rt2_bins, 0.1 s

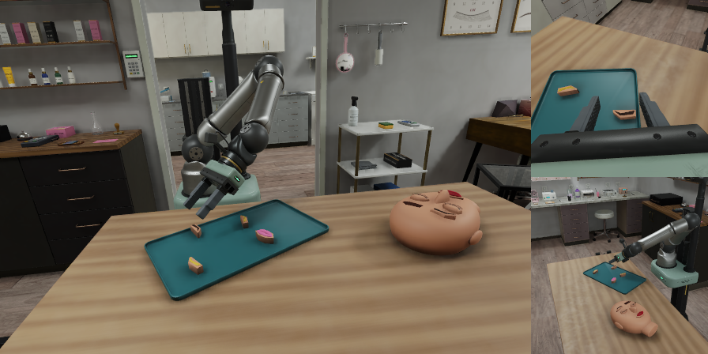R 486 36 74, 42 -68 -60, -85 -53 0, 59. Camera 1112 142 363, -94 9 -34, 12 99 -5

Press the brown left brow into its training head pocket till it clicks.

0 128 126 126 128 128 125 118
